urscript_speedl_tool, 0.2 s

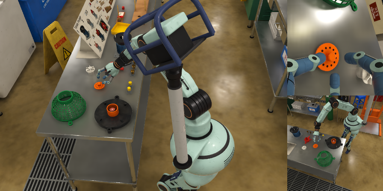R -332 1271 1382, -71 71 -1, -36 -35 86, 37, tips 0 -26 147, 22 13 147, -23 13 147. Base. Camera 2169, -4 72 69, 100 5 0

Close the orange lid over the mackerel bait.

speedl(in_tool([-0.004, 0.005, 0.003, 0.00, 0.00, 0.00]), a=5)
rq_move(189)
set_thumb([0.000, 0.000, 0.000])
set_index([0.000, 0.000, 0.000])
set_middle([0.000, 0.000, 0.000])
set_base([0.000, 0.000, 0.00])
